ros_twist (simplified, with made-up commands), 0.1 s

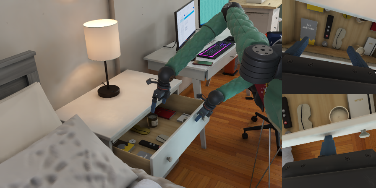R 560 302 137, 37 38 -85, 71 -71 -1, 0. L 502 557 306, 18 19 -97, 70 -71 -1, 110. Camera -908 883 1111, 88 -15 -45, -19 -98 -6

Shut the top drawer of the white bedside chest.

right_twist: {linear: {x: 0.154, y: 0.154, z: -0.006}, angular: {x: 0.16, y: -0.15, z: 0.01}}
right_gripper: {position: 0.000}
left_twist: {linear: {x: 0.001, y: 0.001, z: -0.004}, angular: {x: 0.00, y: 0.00, z: 0.00}}
left_gripper: {position: 0.110}
